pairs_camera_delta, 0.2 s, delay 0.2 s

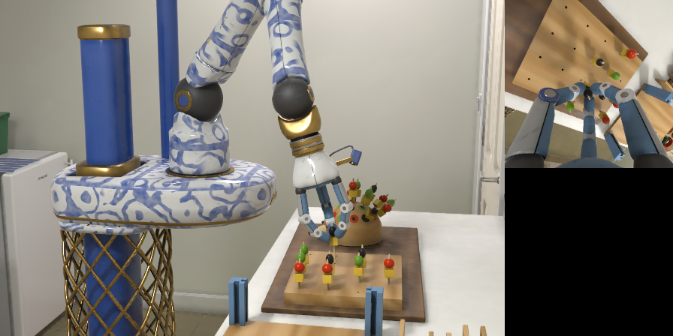R 146 115 1380, 29 96 6, -12 10 -99, 12, tips 0 -14 147, 10 6 146, -14 9 147. Base. Camera 503, -1 -98 -20

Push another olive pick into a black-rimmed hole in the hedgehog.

position x=+0 y=-9 z=-1 rotation rx=+0.0 ry=+0.1 rz=-0.5 grip=-12 thumb thumb_x=+0 thumb_y=+4 thumb_z=-2 index index_x=-5 index_y=-3 index_z=-2 middle middle_x=+5 middle_y=-6 middle_z=-3 | base forward=+0 left=+0 turn_left=+0.0
